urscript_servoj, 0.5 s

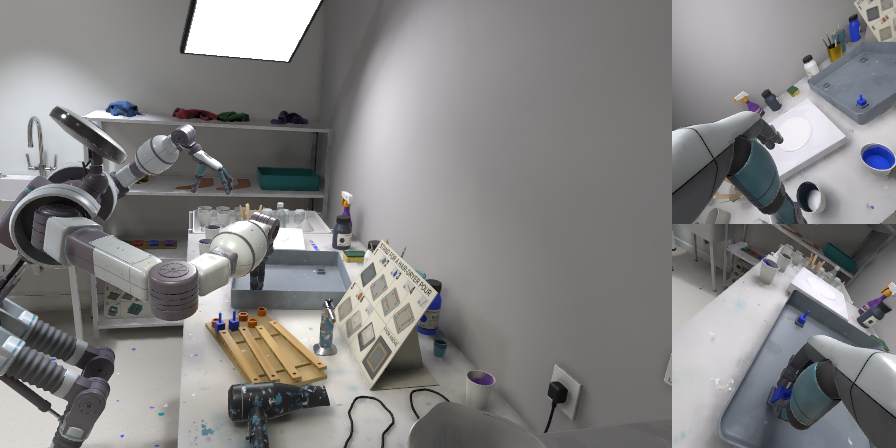R joints 116 53 -77 111 96 -71 -20, 675 -139 848, -6 -16 -99, 22 96 -17, 18, tips 21 39 153, 30 78 154, 5 78 155. L joints 46 78 25 124 85 -92 21, 564 463 1046, 0 1 -100, -99 17 0, 119, tips 21 14 152, 30 -130 154, 6 -130 154. Torso joints 276. Base. Camera 422 -1787 1560, 29 92 -27, 96 -28 8
servoj([2.0310, 0.9172, -1.3448, 1.9323, 1.6837, -1.2443, -0.3530]) # right
rq_move(216) # right
set_thumb([0.021, 0.039, 0.153]) # right
set_index([0.030, 0.078, 0.154]) # right
set_middle([0.005, 0.078, 0.155]) # right
servoj([0.8098, 1.3531, 0.4438, 2.1718, 1.4784, -1.6073, 0.3637]) # left
rq_move(0) # left
set_thumb([0.021, 0.014, 0.152]) # left
set_index([0.030, -0.130, 0.154]) # left
set_middle([0.006, -0.130, 0.154]) # left
set_torso([0.276])
set_base([0.000, 0.000, 0.0000])

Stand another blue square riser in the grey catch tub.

servoj([2.0114, 0.9174, -1.3483, 1.9270, 1.6737, -1.2322, -0.3662]) # right
rq_move(250) # right
set_thumb([0.024, 0.065, 0.144]) # right
set_index([0.029, 0.060, 0.148]) # right
set_middle([0.006, 0.067, 0.151]) # right
servoj([0.8111, 1.3578, 0.4383, 2.1707, 1.4796, -1.6026, 0.3652]) # left
set_base([0.000, 0.000, 0.0001])
